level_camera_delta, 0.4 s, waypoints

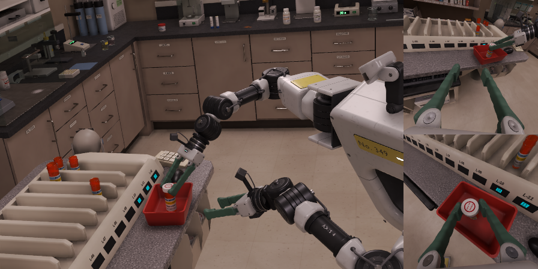R -224 934 1762, -62 68 -39, -54 -1 84, 41. L -58 866 1479, -75 38 54, 58 0 81, 57. Camera 1030, -5 39 92, 99 12 0

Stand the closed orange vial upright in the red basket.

R500502500500500499524 L499500500500501500500
